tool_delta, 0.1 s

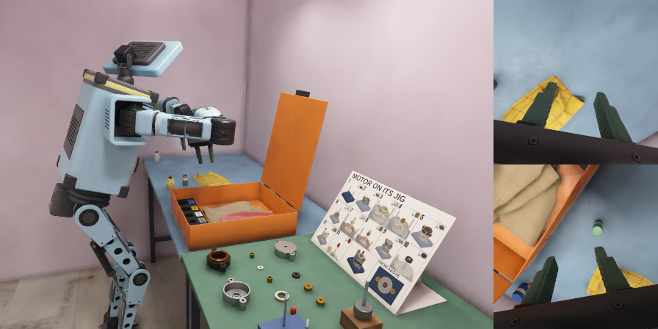R -168 441 1550, 20 98 -7, -93 21 31, 50. L -321 468 1935, 9 98 19, 39 -21 90, 50. Base. Camera 642, 1 28 96, 100 -5 0

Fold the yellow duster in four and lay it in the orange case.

R490503500499500503500 L500500500500500500500 B500500500
